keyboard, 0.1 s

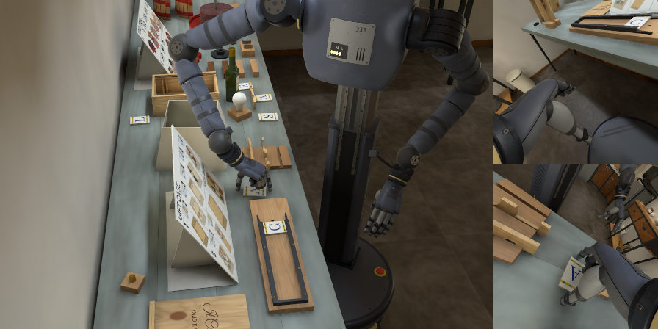R 26 1163 1390, 1 100 0, 100 -1 -3, 62, tips 14 -6 124, 15 99 125, 6 43 74, -10 40 66, -22 39 60. L 394 1188 1272, -30 95 9, 30 1 95, 96, tips 15 12 123, 21 -106 124, 4 -106 125, -12 -107 122, -28 -104 102. Base. Camera 1960, 0 61 79, 100 0 0

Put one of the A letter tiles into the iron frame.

R> f2 x10 thumb 0 6 0 index 0 -6 0
